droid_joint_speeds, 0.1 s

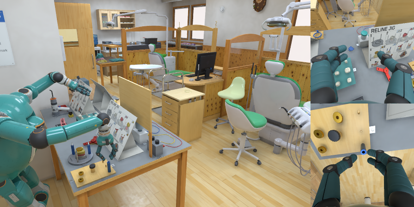R joints 82 65 -59 71 87 -93 11, 570 -365 100, 1 -1 -100, 98 22 1, 24, tips 0 -21 145, 12 20 146, -12 20 146. L joints 88 84 -45 138 -118 83 -13, 485 215 312, 82 -5 -57, -3 -100 5, 73, tips 0 46 145, 12 -45 147, -12 -44 147. Torso joints 468. Base. Camera 549 -1422 801, 26 90 -35, 96 -28 -1

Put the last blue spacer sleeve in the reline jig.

[-0.08, -0.03, -0.01, -0.01, -0.04, 0.09, -0.01, 0.80, 0.000, -0.019, 0.000, 0.000, 0.019, 0.001, 0.000, 0.023, 0.000, 0.00, 0.00, 0.00, 0.00, 0.00, 0.00, 0.00, 0.42, 0.000, 0.000, 0.000, 0.000, 0.000, 0.000, 0.000, 0.000, 0.000, 0.000, 0.000, 0.000, 0.00]
